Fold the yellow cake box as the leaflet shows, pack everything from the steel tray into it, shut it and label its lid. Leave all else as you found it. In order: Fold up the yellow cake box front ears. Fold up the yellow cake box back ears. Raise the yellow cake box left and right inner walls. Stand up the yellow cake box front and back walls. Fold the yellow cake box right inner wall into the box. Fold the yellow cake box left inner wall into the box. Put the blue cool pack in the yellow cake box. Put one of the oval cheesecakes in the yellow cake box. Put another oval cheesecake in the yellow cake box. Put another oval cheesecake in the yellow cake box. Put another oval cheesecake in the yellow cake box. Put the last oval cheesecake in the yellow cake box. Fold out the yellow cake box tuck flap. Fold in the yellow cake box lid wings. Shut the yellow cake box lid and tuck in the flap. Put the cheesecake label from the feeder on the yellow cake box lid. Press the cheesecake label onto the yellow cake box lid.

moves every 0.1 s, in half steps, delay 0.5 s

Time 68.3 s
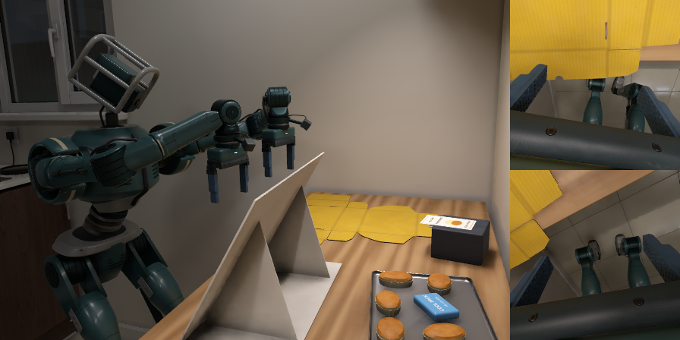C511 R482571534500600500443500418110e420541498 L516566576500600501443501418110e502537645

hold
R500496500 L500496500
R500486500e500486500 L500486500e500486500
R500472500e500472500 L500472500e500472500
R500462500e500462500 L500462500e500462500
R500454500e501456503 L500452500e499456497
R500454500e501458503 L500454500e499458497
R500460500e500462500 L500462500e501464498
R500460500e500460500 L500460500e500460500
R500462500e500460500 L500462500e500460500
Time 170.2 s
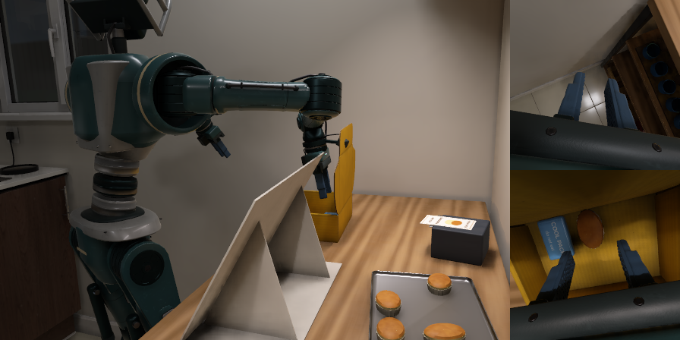C511 R547578564518598494468500405053e536508494 L470566661548582531554500416026e371538654

R486434422498472499500
R505448413498472499500
R524464410500470500500
R540480408500470500500
R550492408498470499500
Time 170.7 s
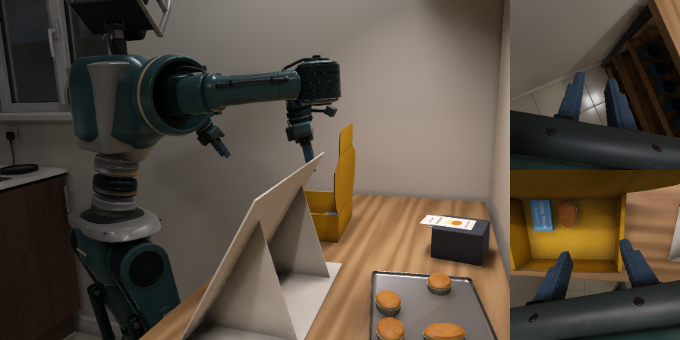C511 R536556549520598500491501400058e533500476 L470566661548582531554500416026e371539654

R558504412498472499500
R559512414498472499500
R561516415499470497500
R562518416499470497500
R560520417499470497500e464514478
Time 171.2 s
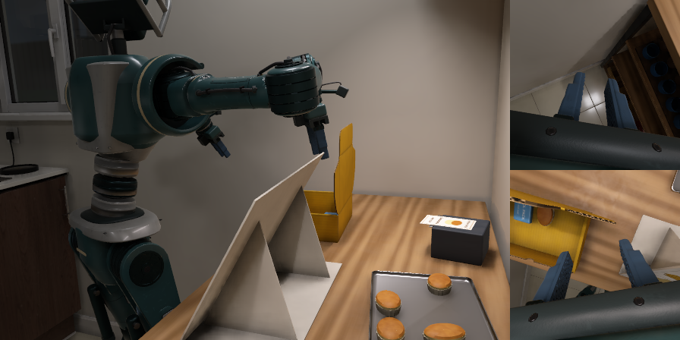C511 R541545525520598506519502402058e518502450 L470566661548582531554500416026e371539654

R558522416499470497500e474512484
R556524415499472497500e481510489
R554526415499472497500
R552528416501470498500
R550534415498470499500
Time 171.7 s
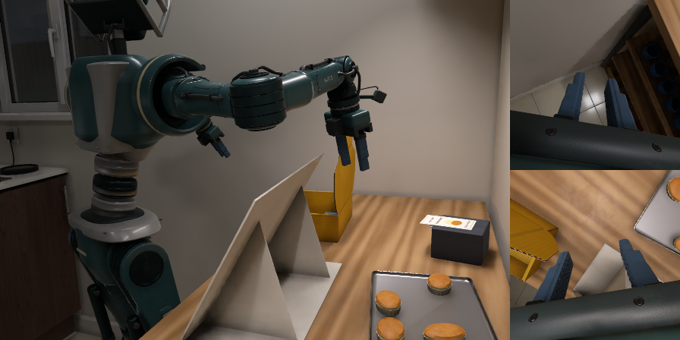C511 R558549501519598511545502411058e503506437 L470566661548582531554500416026e371539654

R549538417499470497500
R547544420499470497500
R544558429499470497500
R540572443499470497500
R532586466498470499500
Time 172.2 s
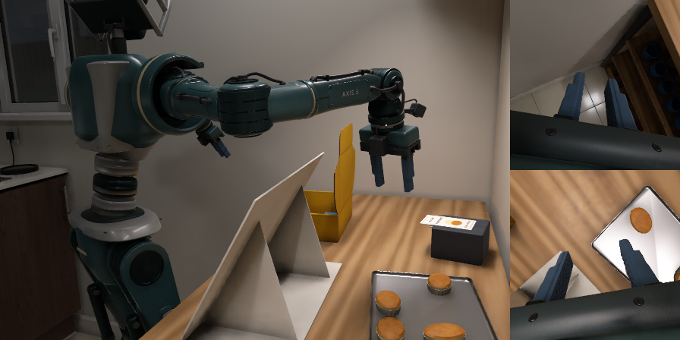C511 R573556478516597517568502427058e498508433 L470566661548582531554500416026e371539654

R523588486498472499500
R514558497499484497500
hold
hold
R499500502500500500500
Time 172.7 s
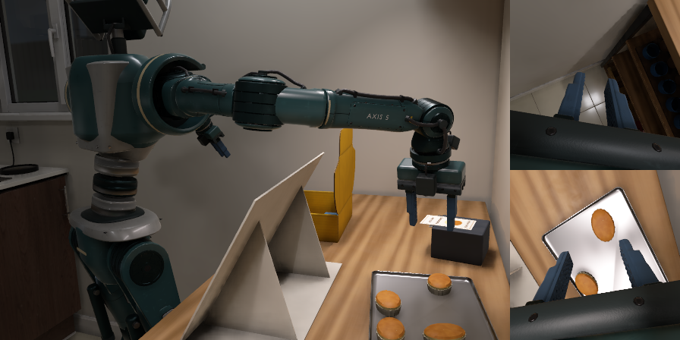C511 R586572459512597521586501449058e504507437 L470566661548582531554500416026e371539654

hold
R500500500
R500506500
R503536508
R509568515
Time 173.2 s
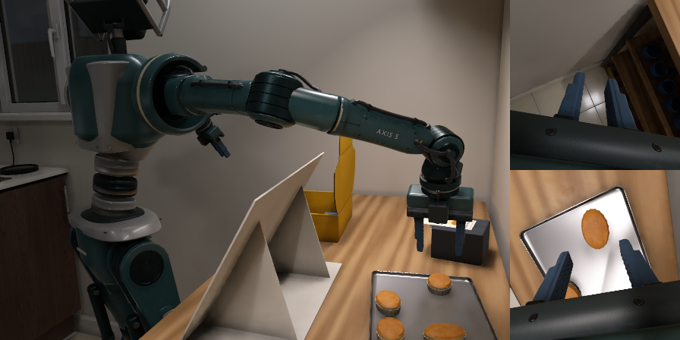C511 R588582458511597522591500458058e510506442 L470566661548582531555500416026e371539654

R511578516500498500500
R509572515
R506552511
R504532506
R501514503
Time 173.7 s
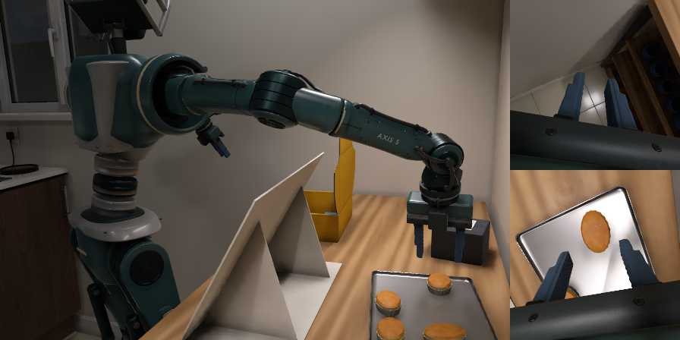C511 R588588459510597522591500458058e512506444 L470566661548582531555500416026e371539654

R499504502
hold
R500500500498500499497
hold
R501500498500500500497
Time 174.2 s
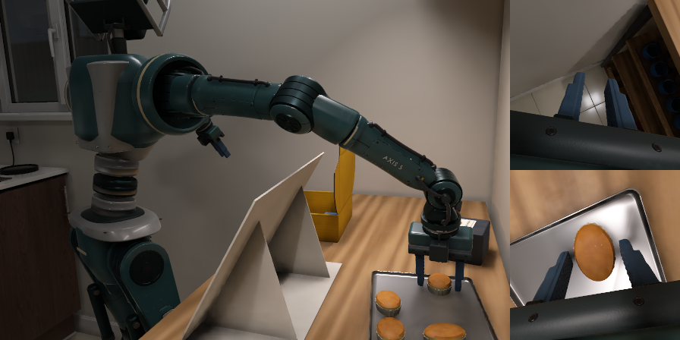C511 R590603463510597522591500458058e521509454 L470566661548582531554500416026e371539654

hold
R500500500500500500497
hold
R500500500500500500497
hold
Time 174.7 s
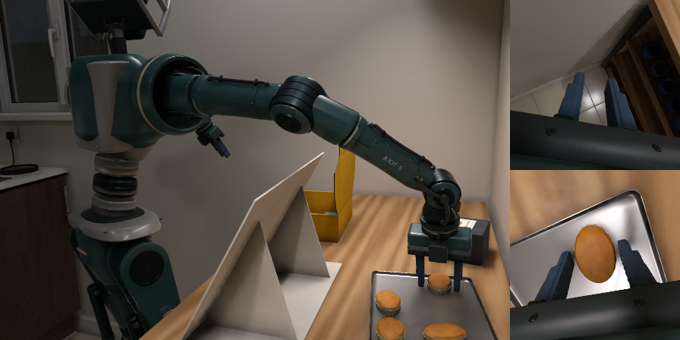C511 R590603463510597522591500458052e521509454 L470566661548582531555500416026e371539654

R500500500500500500497
hold
R500500500500500500497
hold
hold
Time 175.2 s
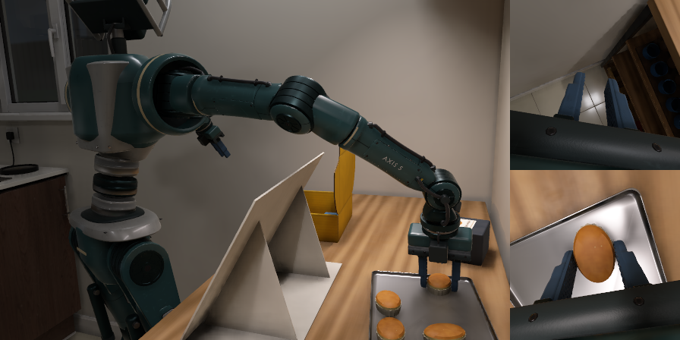C511 R590603463510597522591500458045e521509454 L470566661548582531555500416026e371539654

R497468497
R496436494502502501500
R494414498502512501500
R492406503500520500500
R487404514500524500500
R483406523500526500500
R480410537500526500500
R474416550502526501500
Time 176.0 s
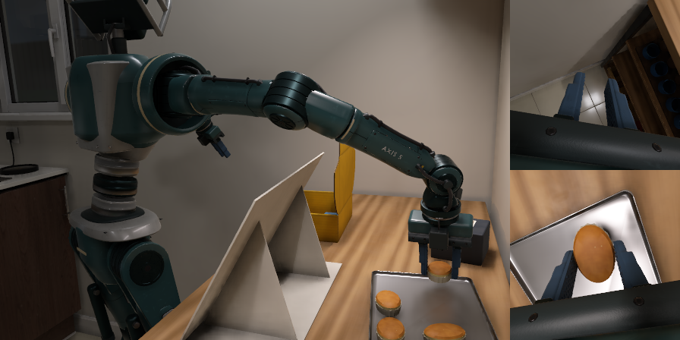C511 R590593462510597522590500457045e517507449 L470566661548582531555500416026e371539654

R468424558502526501500
R463434565502526501500
R458442571501526503500
R453448573501524503500
R450454574502524501500
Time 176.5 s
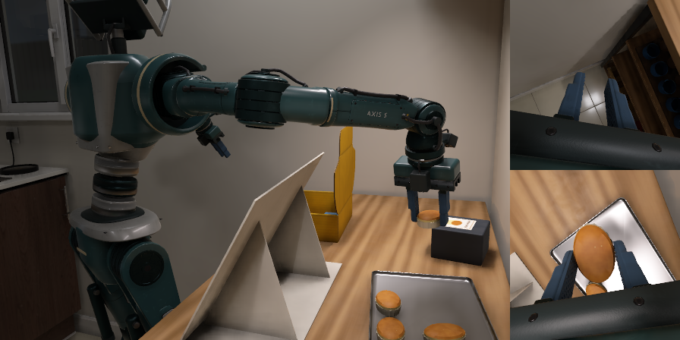C511 R585567468516597519577499437045e505506438 L470566661548582531555500416026e371539654

R447460573500526500500
R441466575502526501500
R439470576502526501500
R437476575501524503500
R435482574501524503500
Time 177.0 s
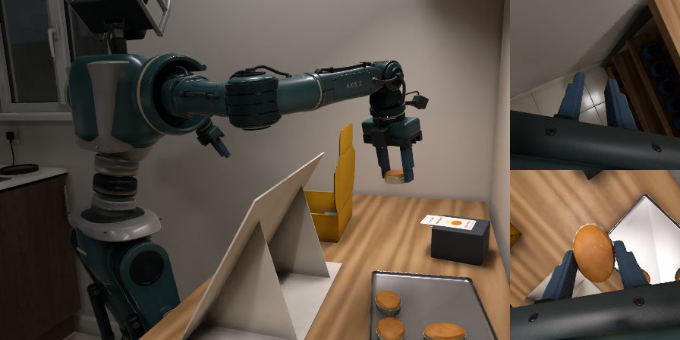C511 R574550486520597514560500420045e501506435 L470566661548582531555500416026e371539654

R435486574501526503500
R433490575502526501500
R434498578502526501500
R437504580502526501500
R444516580501524503500
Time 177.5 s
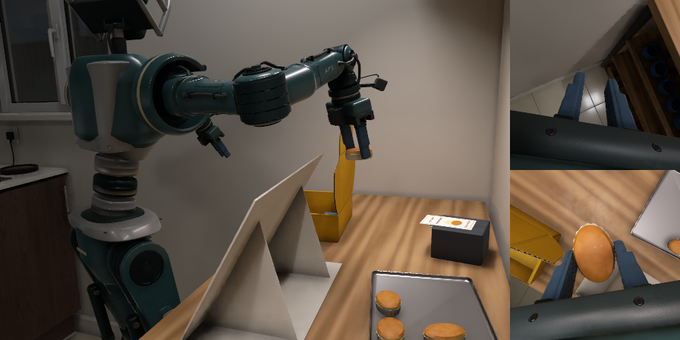C511 R557542507523597509539500408045e505504438 L470566661548582531555500416026e371539654

R453530580501524503500e559486580 Le500500500
R473546578502526501500
R492560573500526500500
R511576559499526502500
R527582549502526501500
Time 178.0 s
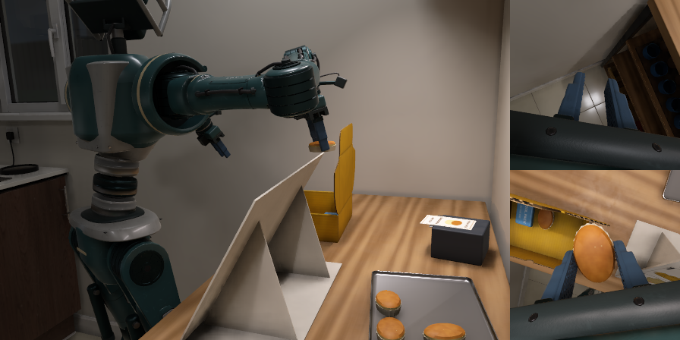C511 R539541528525597504515500401045e517502449 L470566661548582531555500416026e371539654

R536586533503526499500
R541590522502526501500e511522531
R544592510500526500500
R538586503501522498500
R522554499503514499500
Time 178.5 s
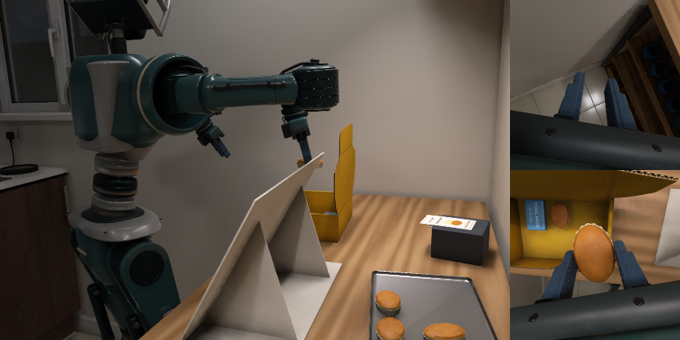C511 R536557547524597497490499400045e531502472 L470566661548582531555500416026e371539654

R510516498
R503500497
hold
hold
hold
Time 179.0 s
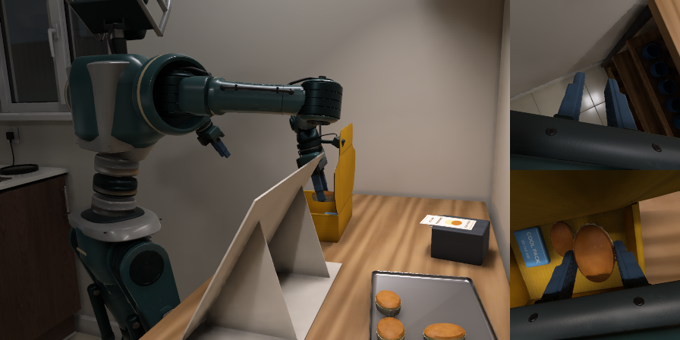C511 R545581551523597492468500405045e534510482 L470566661548582531555500416026e371539654

Re502492505
R499500502e503480508
Re505466513
Re505462513
Re503464512 Le502500501
Re502464516
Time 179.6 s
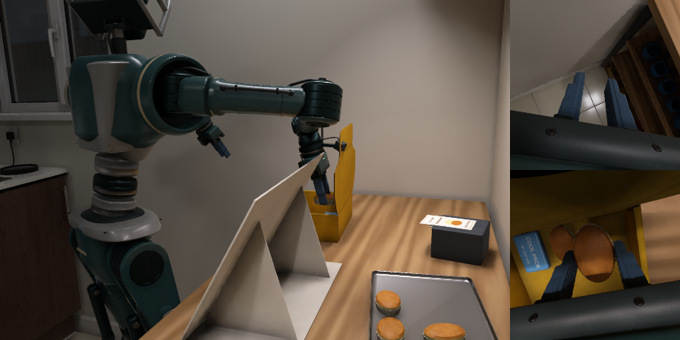C511 R546581551523597493467501406045e534510481 L470566661548582531555500416026e371539654

Re501462518
R497498501e501470513
R498498499499500502500e500484504
R500500500
hold
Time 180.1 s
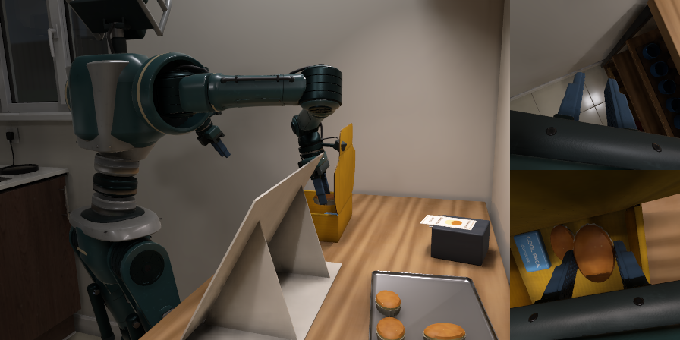C511 R546581551523597493467501406045e535502484 L470566661548582531555500416026e371538654

hold
hold
R502538496
R502576494e505546509
R503586493
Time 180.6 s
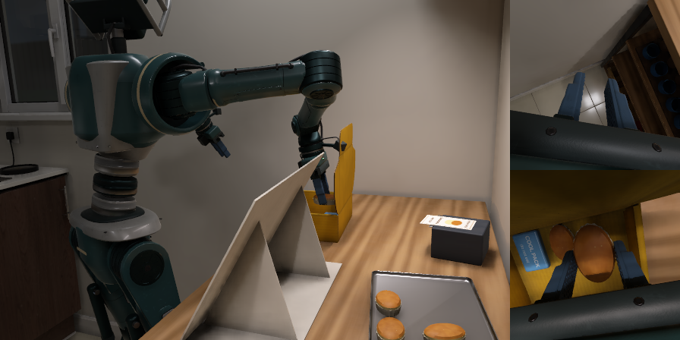C511 R546581551523597492467500406045e535496487 L470566661548582531555500416026e371538654

R504576495
R502556496501498498500
R501534498501498498508
R501514498
hold
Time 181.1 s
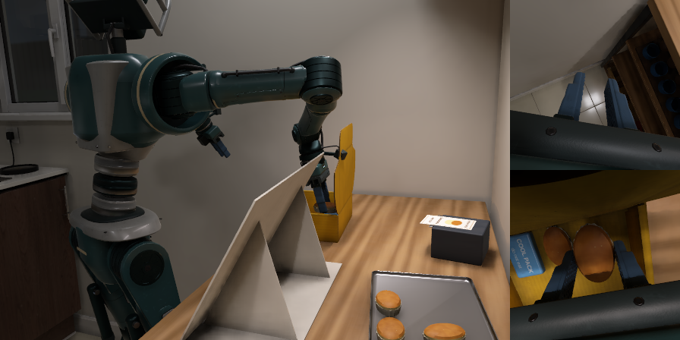C511 R546589551522597492467500406045e536501488 L470566661548582531555500416026e371538654

R500500500
R500500500
hold
hold
R497462503
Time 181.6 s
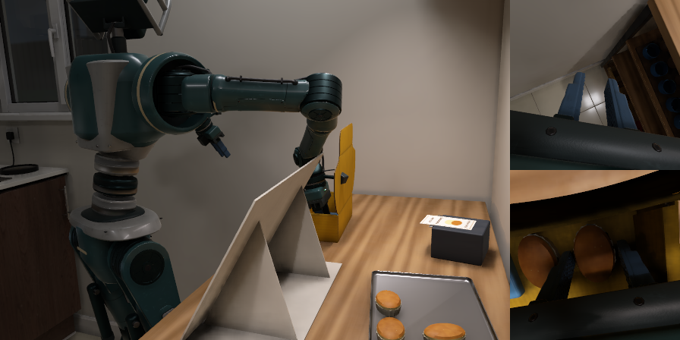C511 R547603550523597492468500405053e536508491 L470566661548582531555500416026e371538654

R493426506
R491414507e497460481 Le499500502
R489414506e496460483
R489408504e494462478
R487400499499500502505e492464473
R474402489e489466469
R461412479e487470464
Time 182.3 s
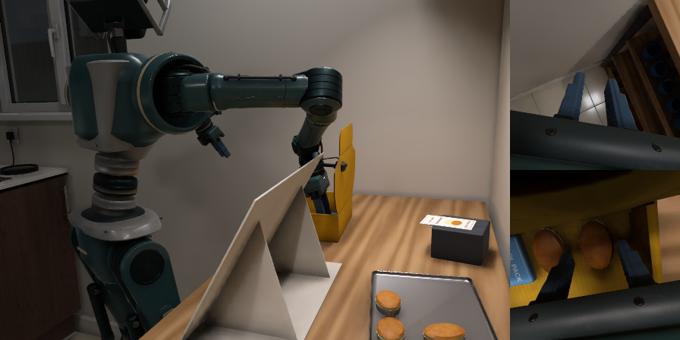C511 R546592551523597493468501405053e536505488 L470566661548582531554500416026e371538654

R449426461
R444438443500502500500
R451448427
R462454416
R473454412497508501500
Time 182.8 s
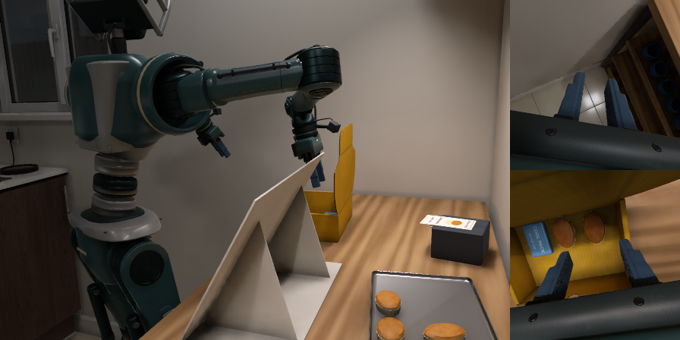C511 R540566549523597493468500405058e534494481 L470566661548582531555500416026e371538654

R484450410497514501500
R494448408499522502500
R499452410499528502500
R503464432497524501500
R504478456498516499500
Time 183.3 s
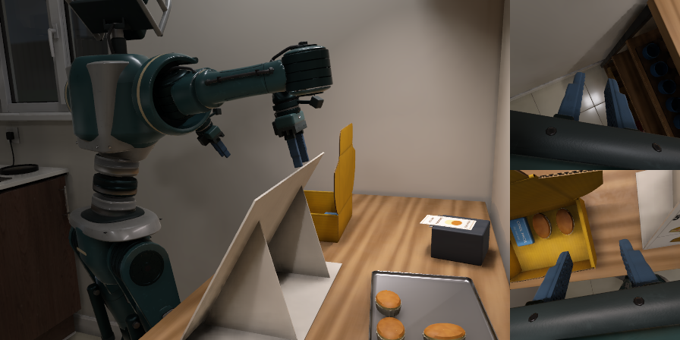C511 R528550531523597493467501406058e526494462 L470566661548582531554500416026e371538654

R505484467498512499500
R505484467499512502500
R504482465499512502500e477498482 Le500500500
R506480461498514499500e469484476 Le500500500
R509476449498518499500e459476469 Le500500500
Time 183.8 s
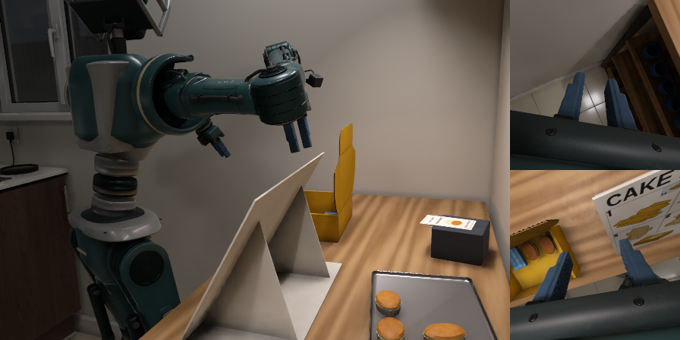C511 R527538509521597488449501414058e512504444 L470566661548582531554500416026e371538654

R513468436498520499500e448474464 Le500500500
R517466425498524499500e441474466
R524466414498528499500e436476466
R531470409500530500500e433470469
R539482406500530500500e436462477
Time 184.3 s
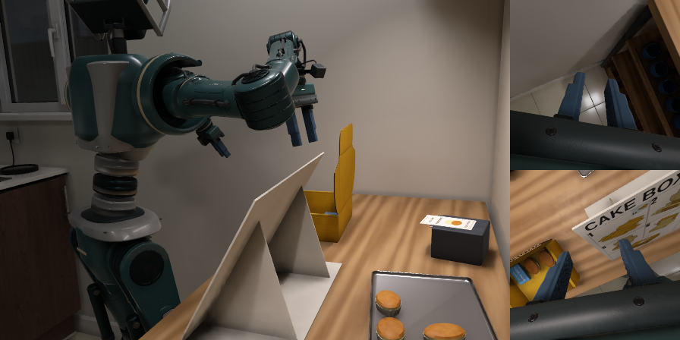C511 R528533500519597486439500421058e505505438 L470566661548582531554500416026e371538654

R549500412498532499500e447448486
R556522422498532499500e464440498
R560546437499530497500e487452505
R558568451499530497500
R553582464499530497500
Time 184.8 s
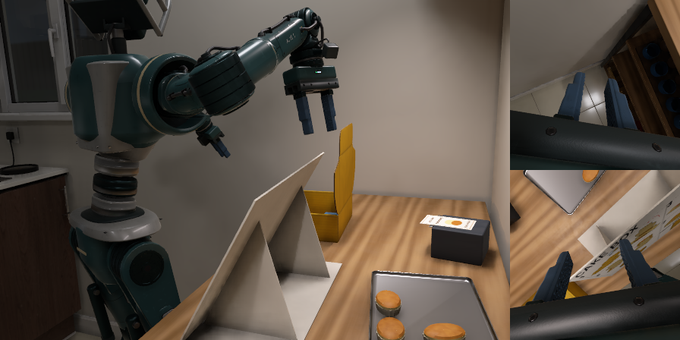C511 R535524477514597482421500438058e489498429 L470566661548582531554500416026e371538654

R547592472500530500500
R537596479500532500500
R529600482501532498500
R524604484501530498500
R518604484500530500500
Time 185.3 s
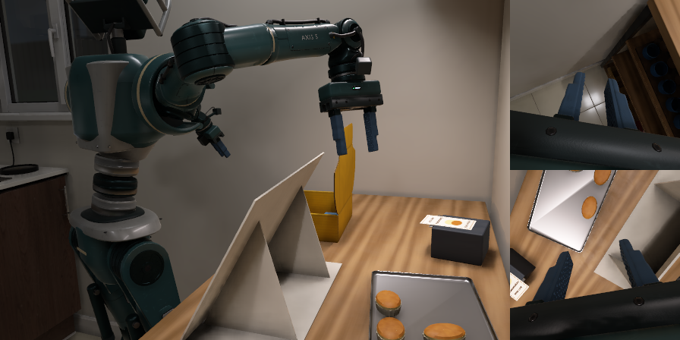C511 R550536459508597478406500465058e482486429 L470566661548582531554500416026e371538654

R512604483500530500500
R505604483501530498500
R500584485501526498500
R499542493
hold
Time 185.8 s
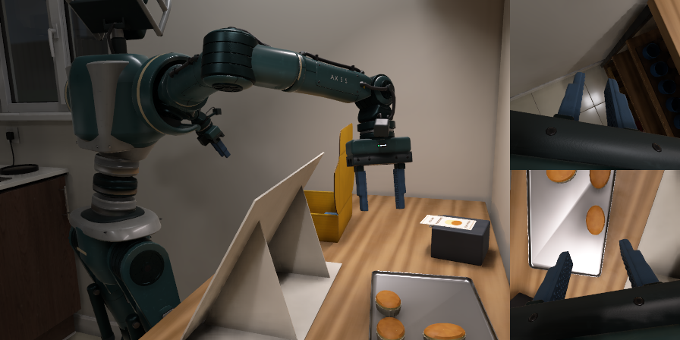C511 R559562453501597476400499494058e492489432 L470566661548582531554500416026e371538654

hold
hold
R500534496500502500500
R499568491
R499574487500502500500
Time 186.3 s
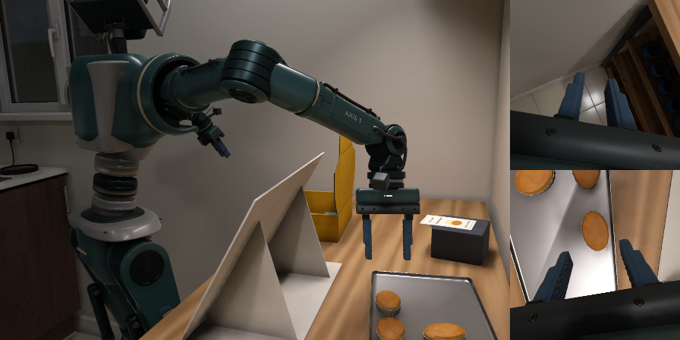C511 R560582449496597476401500515058e500494435 L470566661548582531554500416026e371538654

R497560486
R498542488
R502528490
R520514493
R535506494
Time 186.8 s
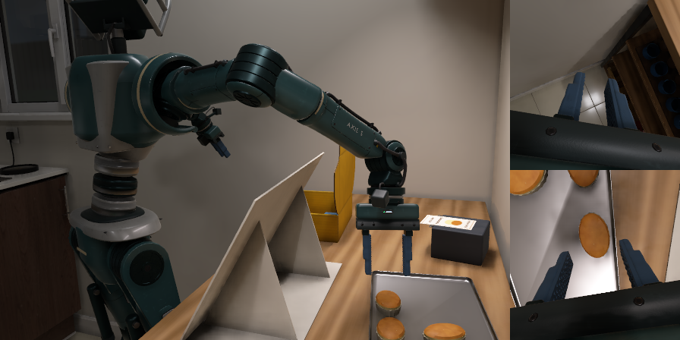C511 R560592448496597476401500516058e503496437 L470566661548582531555500416026e371538654

R528510497
R509516499
R500512500
hold
R500500500
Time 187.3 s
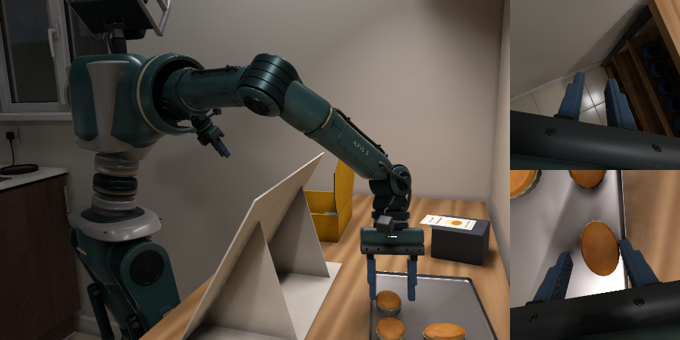C511 R563600445496597477401500516058e507500440 L470566661548582531554500416026e371538654

R500500500500500500497
hold
R500500500500500500497
R500500500500500500497
hold
R500500500500500500497
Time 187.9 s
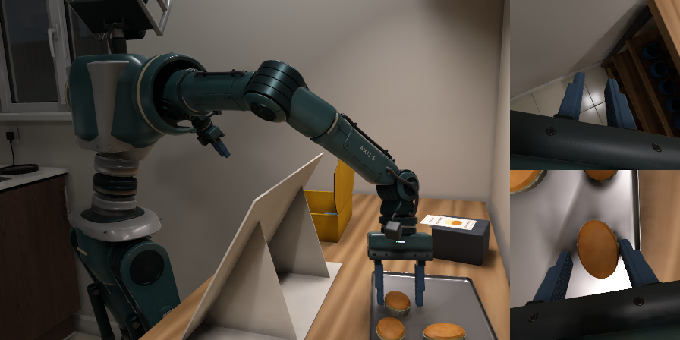C511 R565603445496597477401500516058e510502442 L470566661548582531555500416026e371538654

hold
R500500500500500500497
hold
R500500500500500500497
hold
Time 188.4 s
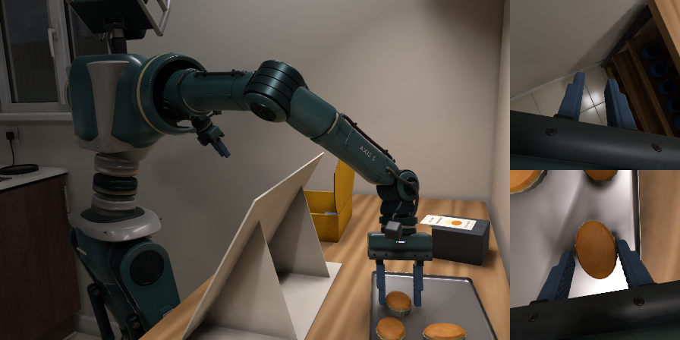C511 R565603445496597476401500516052e510502442 L470566661548582531555500416026e371538654

R500500500500500500497
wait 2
R500468504
R502438512
R506422531500490500500
R509420554500482500500
R508422571500478500500e489500491
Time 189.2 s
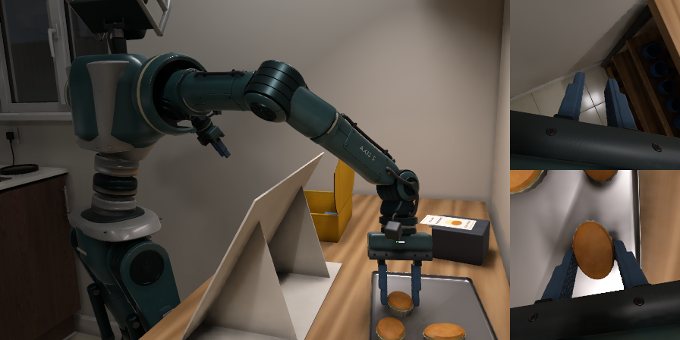C511 R565603445496597476401500516045e510502442 L470566661548582531555500416026e371538654

R506428577500478500500
R505432580500478500500
R499434582499478502500
R492434584499478502500
R486436583500478500500
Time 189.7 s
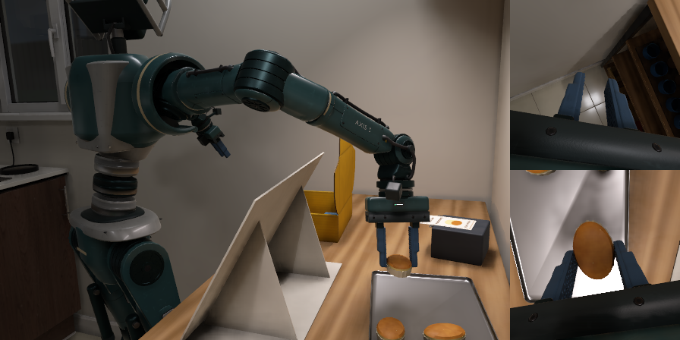C511 R566585454498597476400500507045e506498439 L470566661548582531555500416026e371538654

R481438583500476500500
R476438581500476500500
R470440581500478500500
R465442581499478502500
R461444581501478503500
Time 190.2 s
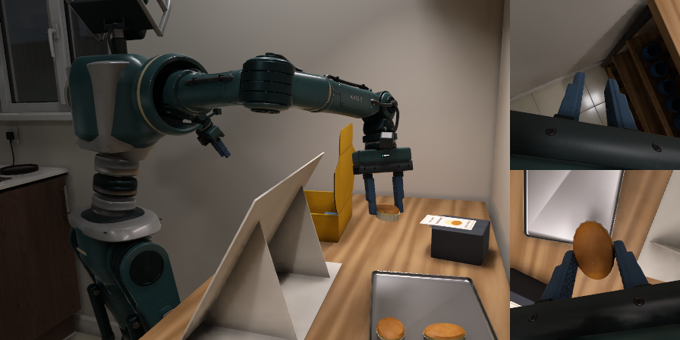C511 R566566476504597476401500485045e507500440 L470566661548582531555500416026e371538654

R456448581501478503500
R452454582500478500500
R451460583500478500500e542504553 Le500500500
R454466582501480503500e541488557 Le500500500
R456472581502480501500e538478558 Le500500500
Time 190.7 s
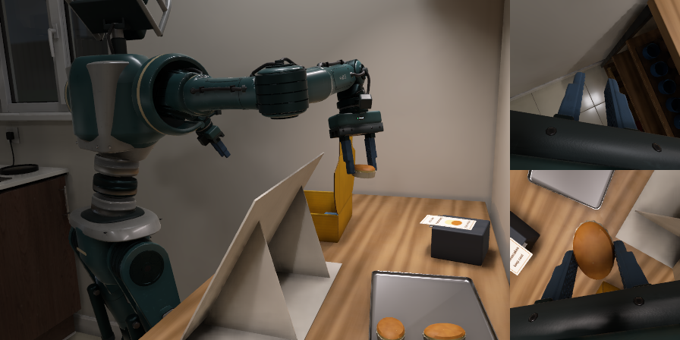C511 R557549498509597477407500463045e513502445 L470566661548582531555500416026e371538654

R457482584500480500500e537480566
R456492592499478502500e538476579
R462508599501476503500e532470581
R471522598502478501500e525466583
R480536596502478501500e521478583
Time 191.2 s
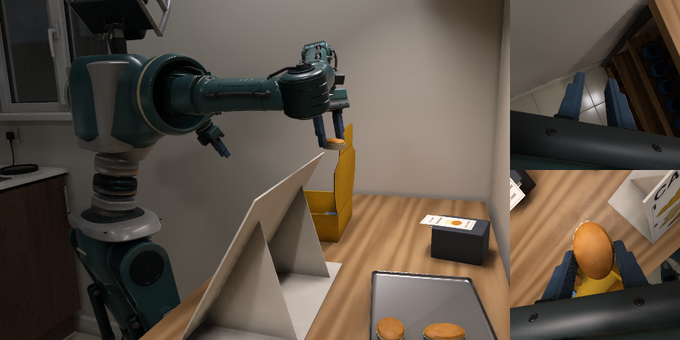C511 R544537521513597480416500445045e524504458 L470566661548582531555500416026e371538654

R488548593502478501500e517496581
R497562588500476500500e513512580
R506568583500476500500
R510574578503478499500
R514578574503478499500
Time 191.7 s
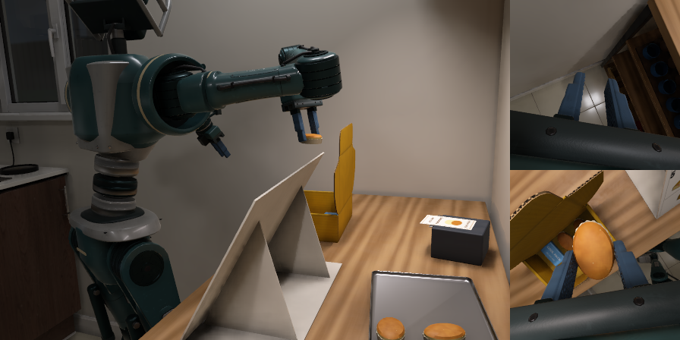C511 R534538547517597483430500429045e533496479 L470566661548582531555500416026e371538654

R518584569502476501500
R521586563502476501500
R525590554503476499500
R527594542501476498500
R520570524500484500500
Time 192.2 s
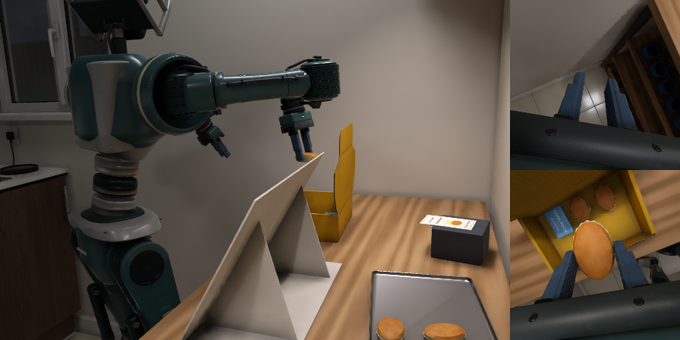C511 R534556570521597487447500415045e537499501 L470566661548582531555500416026e371538654

R509530508
hold
hold
hold
hold
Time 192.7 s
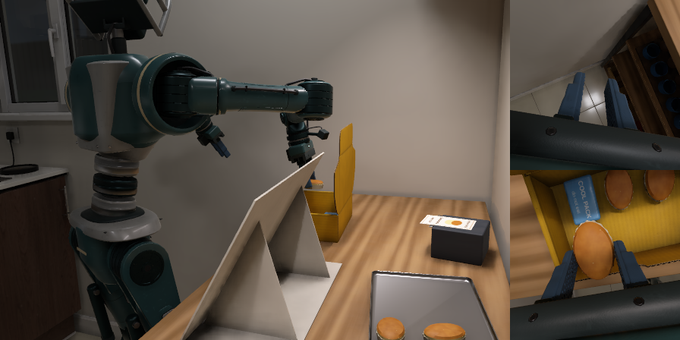C511 R540579585523597491466499406045e535510515 L470566661548582531555500416026e371538654

R497538503
R495574507
R495582507
R497570507
R498552504
R499532502
